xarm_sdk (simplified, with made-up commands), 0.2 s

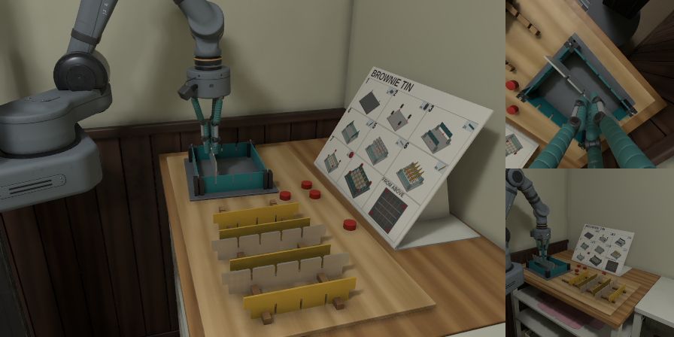R 439 7 87, -1 -1 -100, -93 37 0, 7. Base. Camera -9 -873 470, 50 77 -41, 84 -54 0
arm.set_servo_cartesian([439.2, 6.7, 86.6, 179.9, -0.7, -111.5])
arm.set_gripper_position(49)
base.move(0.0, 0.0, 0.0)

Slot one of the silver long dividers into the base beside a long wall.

arm.set_servo_cartesian([438.8, 6.7, 85.6, 179.9, -0.7, -111.4])
arm.set_gripper_position(2)
